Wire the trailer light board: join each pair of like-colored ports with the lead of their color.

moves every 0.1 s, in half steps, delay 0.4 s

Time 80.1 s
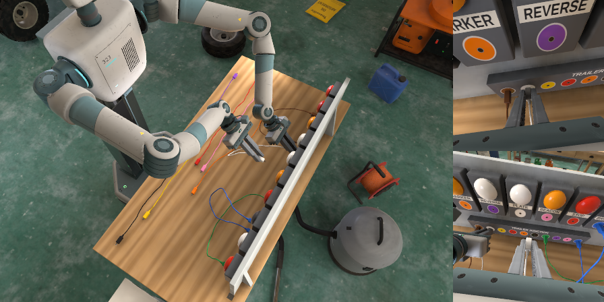C562 R529804403560571463448500415014e448720363 L573840427559572464448500415014e526738517

hold
hold
hold
L499496498499502498514
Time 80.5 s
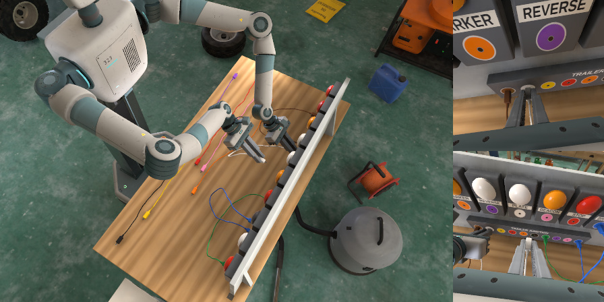C562 R530805402560571463448500415014e448720363 L573840427560571464448500414014e526738517

hold
L497498500
L496498501500500500500
L485488507
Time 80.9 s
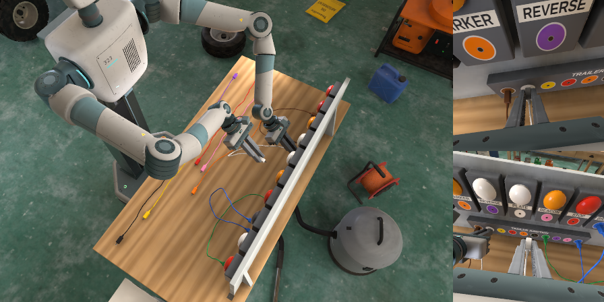C562 R530804403560571463448500415014e448720363 L573840427560571464448500414014e526738517

L468466518
L448442531
L431422542
L420412551500498500500e509444559
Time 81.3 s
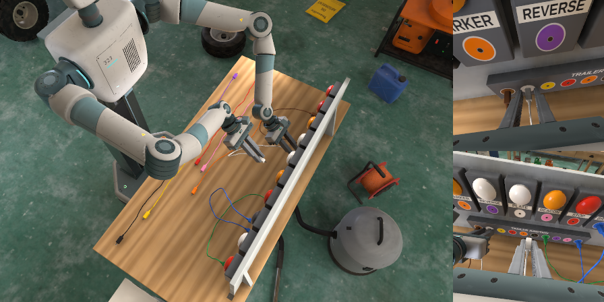C562 R530804403560571463448500415014e448720363 L573840427560571463448500415028e526738518

L415406557500496500500e506444559
L424420571500488500504e503452559
L440442592500476500500
L461472605500464500500
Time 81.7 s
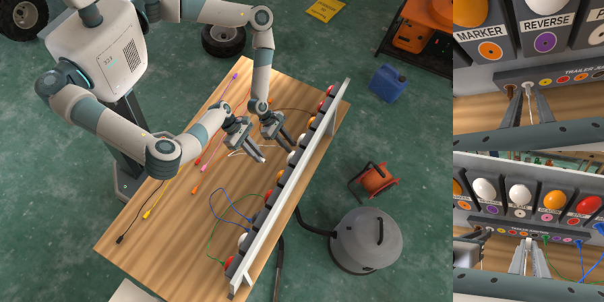C562 R530804403560571463448500415014e448720363 L567833431560571463448500415028e527734524

L482496609502456499500
L498514607502452499500
L506524603502452499500
L507528602500452500500
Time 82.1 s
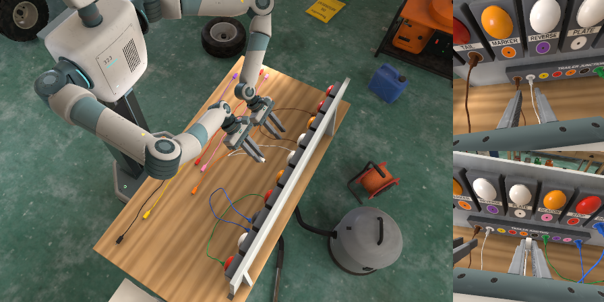C562 R530804403560571463448500415014e448720363 L555820442562571466453500412032e527726535

L507528602500452500500
R511498504 L506528603500450500500
R538502513 L506528603502452499500e493524513
R568506515 L506528603502452499500
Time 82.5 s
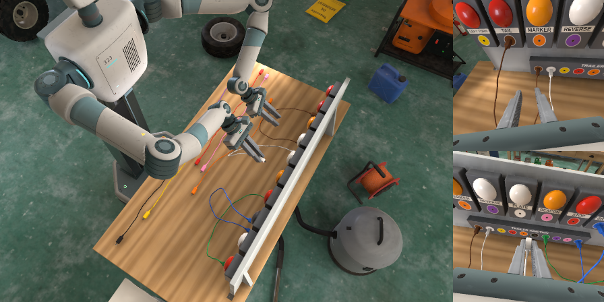C562 R530804403560571463448500415014e448720363 L553821460569571483476500403032e526729541

R590510507 L507528602502452499500
R592512490 L506532600500452500500
R579510477500498497500 L502534596500452500500
R555506476 L498544594500452500500
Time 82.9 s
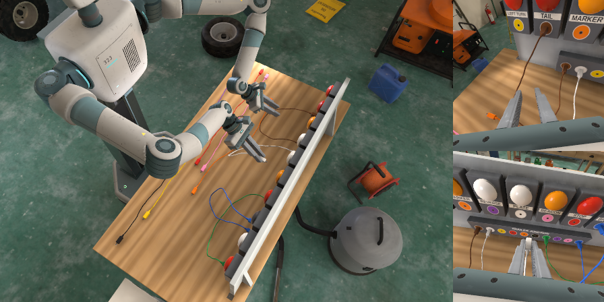C562 R532804403560571463448500415014e449720364 L554826476570571502503500400032e525734545

R527502483 L495556586502452499500
L491566572502456499500
L488572553502464499500
L489560532500474500500
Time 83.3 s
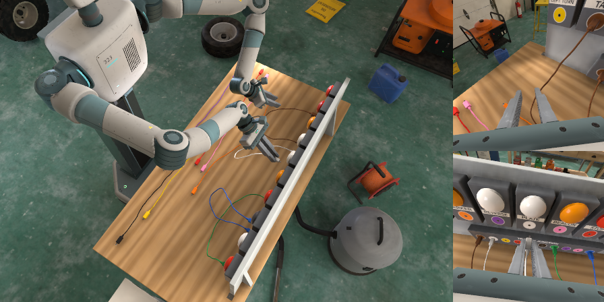C562 R547807403559571463448499415014e453723372 L556831493567571521530500405032e523737549

hold
L495514504
hold
hold
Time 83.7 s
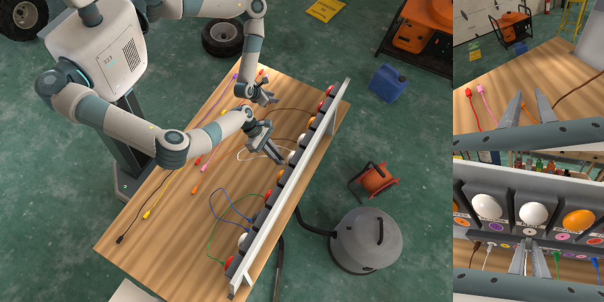C562 R551807401561571463448500414014e454724372 L555841506560570538553500415032e521744549

hold
hold
hold
R503498495
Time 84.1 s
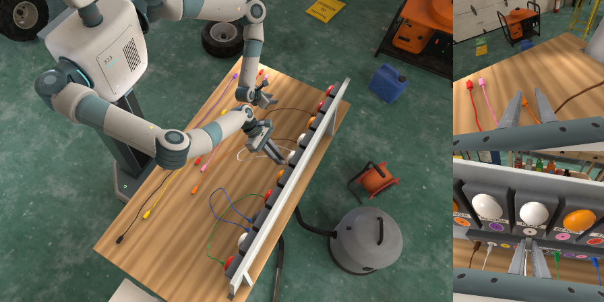C562 R551807401561571463448500414014e454724372 L554846507557571541558500419032e521748547

R510498490501502502500
R516498488
R519498485
R526498482
R530498476
R530496476
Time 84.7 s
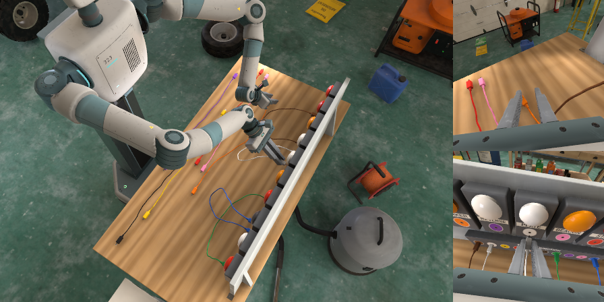C562 R551807401560571463448500415014e454724373 L554846507557571541558500419032e521748548

R525498480
hold
hold
R508498491
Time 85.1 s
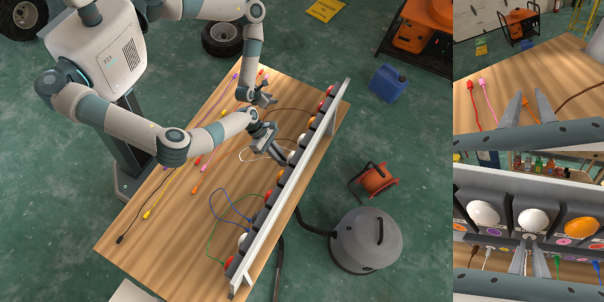C562 R554807399559572463447500415014e454724374 L554846508558571541558500419032e521748547

R499498496
R498498497
hold
hold
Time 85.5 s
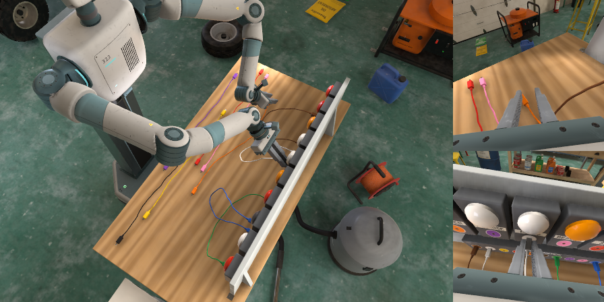C562 R555807399558573464448500415014e455724375 L554846508558571541558500419032e521748547

hold
hold
hold
R499498496499500498514
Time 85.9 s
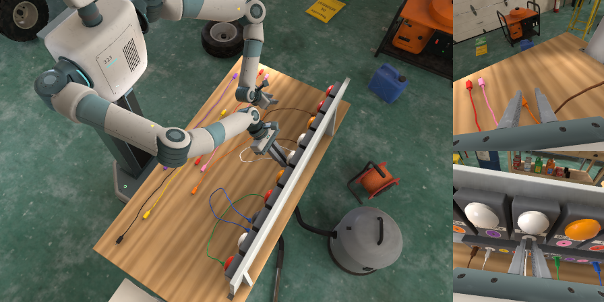C562 R555807399559572463447500415014e455724374 L554847507557571541558500419032e521748547

hold
hold
hold
R482488509 L493496503500492500500
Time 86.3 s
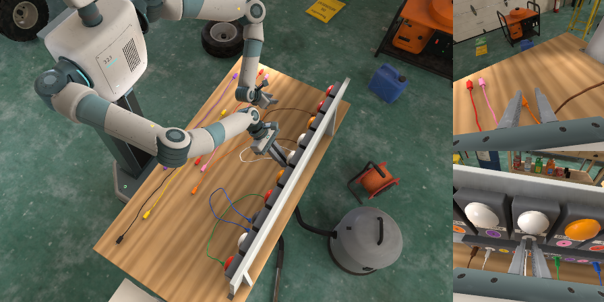C562 R555807399559572463447500415014e455724374 L554846507557571541558500419032e521748547

R459474522 L485498507500478500500
R428464532500506500500 L479498512500464500500
R395466533500514500500 L473498514499456498500
R374484522500526500500 L476498512500460497500
